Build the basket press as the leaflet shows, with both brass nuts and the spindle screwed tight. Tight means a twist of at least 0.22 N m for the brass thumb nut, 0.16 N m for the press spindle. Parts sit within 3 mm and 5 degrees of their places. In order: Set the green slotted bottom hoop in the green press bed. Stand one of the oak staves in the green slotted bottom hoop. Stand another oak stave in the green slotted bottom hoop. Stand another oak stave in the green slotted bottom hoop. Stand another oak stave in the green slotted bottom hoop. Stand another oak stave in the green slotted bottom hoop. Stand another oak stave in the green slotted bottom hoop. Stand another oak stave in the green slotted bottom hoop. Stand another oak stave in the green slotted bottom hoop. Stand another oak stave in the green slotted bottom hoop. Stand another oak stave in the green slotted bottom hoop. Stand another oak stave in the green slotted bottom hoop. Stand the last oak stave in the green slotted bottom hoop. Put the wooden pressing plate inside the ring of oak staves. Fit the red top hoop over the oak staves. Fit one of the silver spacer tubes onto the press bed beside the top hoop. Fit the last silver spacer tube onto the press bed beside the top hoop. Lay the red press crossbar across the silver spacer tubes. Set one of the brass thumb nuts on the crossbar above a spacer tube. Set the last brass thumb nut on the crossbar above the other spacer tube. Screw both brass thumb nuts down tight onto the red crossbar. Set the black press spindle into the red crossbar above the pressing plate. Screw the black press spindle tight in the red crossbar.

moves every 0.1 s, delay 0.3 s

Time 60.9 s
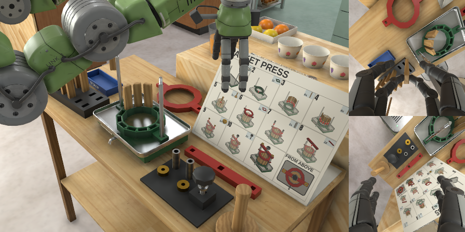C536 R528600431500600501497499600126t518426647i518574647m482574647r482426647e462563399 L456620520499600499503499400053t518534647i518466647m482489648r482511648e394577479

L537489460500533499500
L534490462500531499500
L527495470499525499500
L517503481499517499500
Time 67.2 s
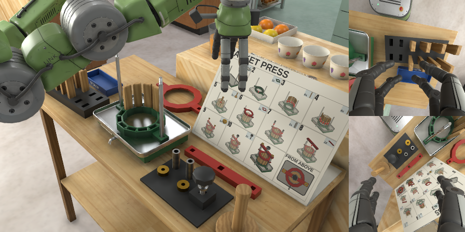C536 R528600431500600501497499600126t518426647i518574647m482574647r482426647e462562398 L417647532501600500426501567053t518534647i518466647m482482647r482519647e371606476

L499512499
hold
L499499499
hold
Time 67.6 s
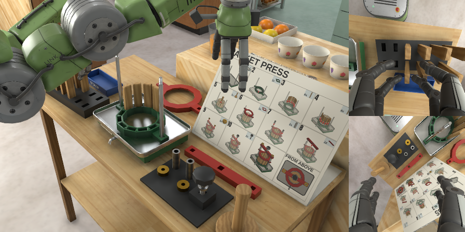C536 R528600431500600501497499600126t518426647i518574647m482574647r482426647e462562399 L415657533500600499428500569053t518534647i518466647m482482647r482519647e368611474

hold
hold
hold
L500500499
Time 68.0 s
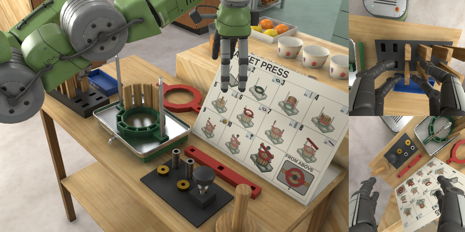C536 R528600431500600501497499600126t518426647i518574647m482574647r482426647e462562398 L415657532500600500427500569053t518534647i518466647m482482647r482519647e368612474

hold
hold
hold
Lm500510500r500489500
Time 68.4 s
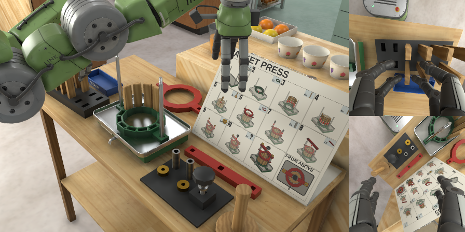C536 R528600431500600501497499600126t518426647i518574647m482574647r482426647e462562399 L415658532500600500427500569053t518534647i518466647m482482647r482519647e368612474

hold
hold
Lm500507499r500493498
Lm500511497r500490496
Lm500514495r500486494
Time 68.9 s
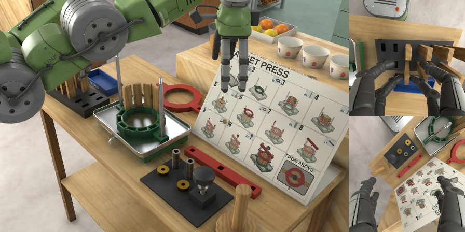C536 R528600431500600501497499600126t518426647i518574647m482574647r482426647e462562399 L415657532500600500427500569053t518534647i518466647m482487648r482513648e368612474

Lm500517493r500484493
Lm500517492r500482492
Lm500518492
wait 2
L499487500
L499474501
L499460501
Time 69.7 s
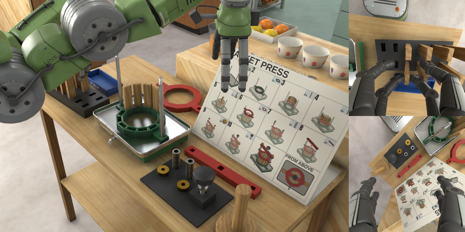C536 R528600431500600501497499600126t518426647i518574647m482574647r482426647e462562399 L415657532500600500427500569053t518534647i518466647m482489648r482512648e368612474

L500454500500501500500
L505460498500505500500
L513472496500510500500
L527480494500521500500
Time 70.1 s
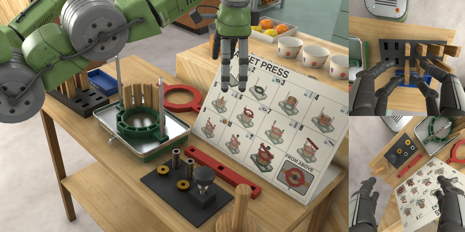C536 R528600431500600501497499600126t518426647i518574647m482574647r482426647e462562399 L415648533500600500427500569053t518534647i518466647m482489648r482512648e369607475

L539484491500531500500
L546486490499536500500
L549485490500537500500
L549485490500537500500
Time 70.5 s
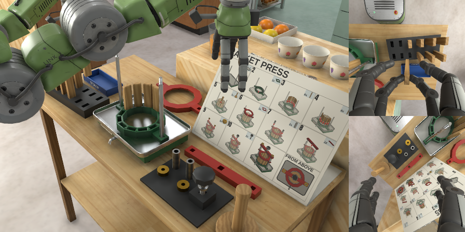C536 R528600431500600501497499600126t518426647i518574647m482574647r482426647e462562399 L421634531501600500440500580053t518534647i518466647m482489648r482512648e373599477

L549485489500537499500
L548484486500538499500
L547484483500538499500
L545484477500539498500
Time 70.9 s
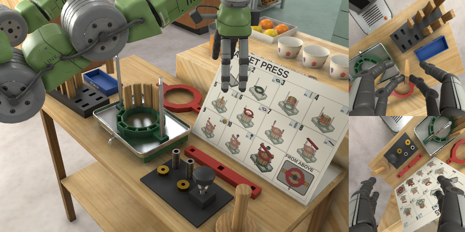C536 R528600431500600501497499600126t518426647i518574647m482574647r482426647e462562399 L442629527499600499490500600053t518534647i518466647m482489648r482512648e387593481

L542484472500539498500
L538484466500538498500
L534485461500537499500
L531485458500536499500
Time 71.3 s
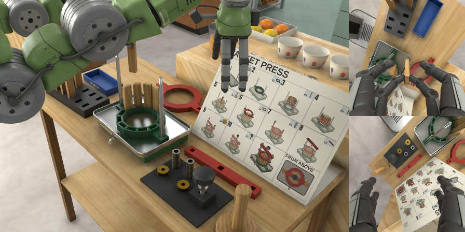C536 R528600431500600501497499600126t518426647i518574647m482574647r482426647e462562398 L463622520499600499546501589053t518534647i518466647m482489648r482512648e402587482

L528486457500534499500
L523492461500530499500
L518501469500524499500
L510518482500514499500
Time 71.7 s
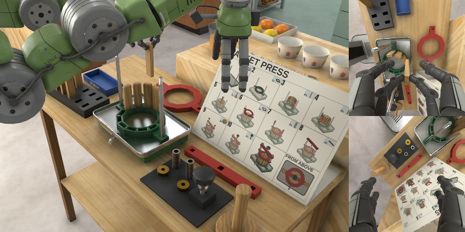C536 R528600431500600501497499600126t518426647i518574647m482574647r482426647e462562398 L479616504499600499586501551053t518534647i518466647m482489648r482512648e412581476

L503534492500506499500
L499545498
L498548500
L498540500500500499500
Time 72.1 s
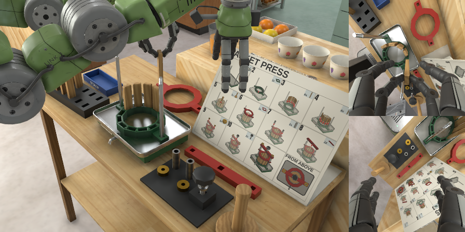C536 R528600431500600501497499600126t518426647i518574647m482574647r482426647e462562398 L488618490499600500598501518053t518534647i518466647m482489648r482512648e418581470

L497528500
L497514500
hold
hold
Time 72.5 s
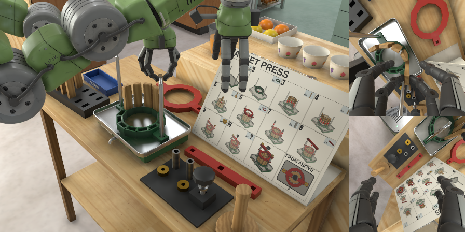C536 R528600431500600501497499600126t518426647i518574647m482574647r482426647e462562398 L488637490499600499599501516053t518534647i518466647m482489648r482512648e415590469

hold
hold
hold
L497499500
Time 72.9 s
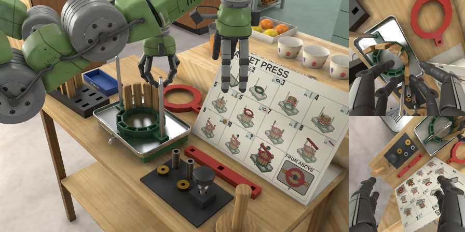C536 R528600431500600501497499600126t518426647i518574647m482574647r482426647e462562398 L488641490500600500599500516053t518534647i518466647m482489648r482512648e414591469

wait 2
L498498500
hold
L498500500
L498504500
L498509500500500501500
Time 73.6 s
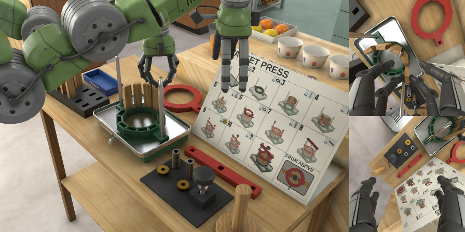C536 R528600431500600501497499600126t518426647i518574647m482574647r482426647e462562398 L487641490500600500599500516053t518534647i518466647m482489648r482512648e414592469

L498512500
L499513500
L499513500
L498512500
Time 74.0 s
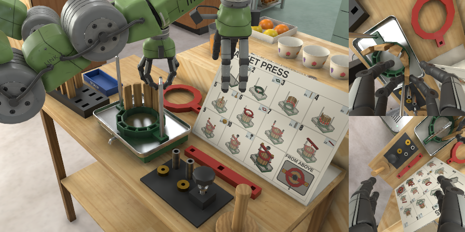C536 R528600431500600501497499600126t518426647i518574647m482574647r482426647e462562398 L487644490499600500599501516053t518534647i518466647m482489648r482512648e414592469

L498507499
L498502500
hold
hold
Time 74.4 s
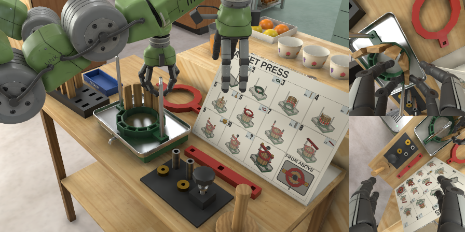C536 R528600431500600501497499600126t518426647i518574647m482574647r482426647e462562398 L488649490498600500599502516053t518534647i518466647m482489648r482512648e414592469

Lm500492500r500509500
Lm500490500r500510500
Lm500491499r500510499
Lr500505500
Lm500500499r500499500
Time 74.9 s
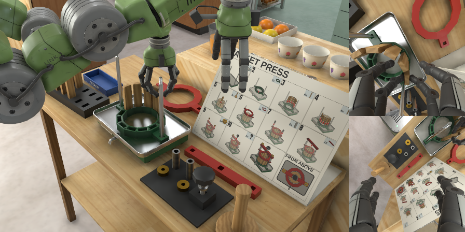C536 R528600431500600501497499600126t518426647i518574647m482574647r482426647e462562398 L488650490499600500599501516053t518534647i518466647m482487648r482514648e414592468

Lr500497500
Lm500502500r500497499
hold
hold
L498488500
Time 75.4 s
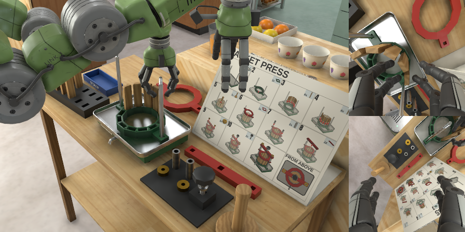C536 R528600431500600501497499600126t518426647i518574647m482574647r482426647e462562398 L488650490499600500599501516053t518534647i518466647m482481647r482520648e414592468

L497477499
L492472496500497500500
L484475491500494500500
L471485483500488500500
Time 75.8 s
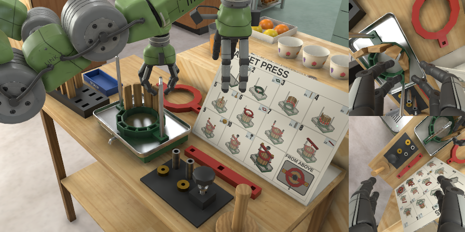C536 R528600431500600501497499600126t518426647i518574647m482574647r482426647e462562398 L488646490499600500599501516053t518534647i518466647m482482647r482518647e414592468

L459496477500483501500
L451503476499479501500
L448504478499476501500
L446505488499471501500
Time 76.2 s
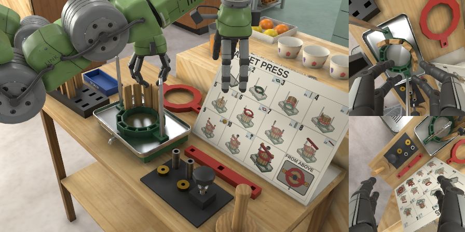C536 R528600431500600501497499600126t518426647i518574647m482574647r482426647e462562398 L479638485500600500596500529053t518534647i518466647m482482647r482518647e409597466

L445507501499467502500
L449507515499465502500
L454507525499464501500
L458508531499464501500
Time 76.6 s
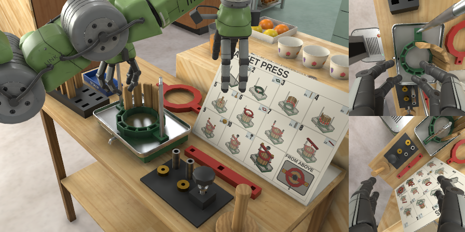C536 R528600431500600501497499600126t518426647i518574647m482574647r482426647e462562398 L457640478501600500578499563053t518534647i518466647m482482647r482518647e390606460

L460508533500464501500
L461507533500465501500
L461506532500465501500
L462506532500465501500
